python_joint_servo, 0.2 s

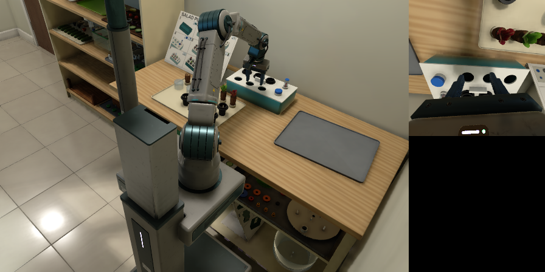R joints -36 43 -30 85 27 48 -14, 660 173 133, 19 4 -98, -21 98 0, 59. Torso joints 516. Base. Camera -504 -473 906, 59 47 -66, 65 -76 4
arm.servo_j([-0.628, 0.746, -0.532, 1.480, 0.468, 0.835, -0.243])
arm.gripper.move(0.059)
torso.move(0.516)
base.move(0.000, 0.000, 0.000)

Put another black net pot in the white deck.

arm.servo_j([-0.725, 0.657, -0.557, 1.658, 0.447, 0.801, -0.213])
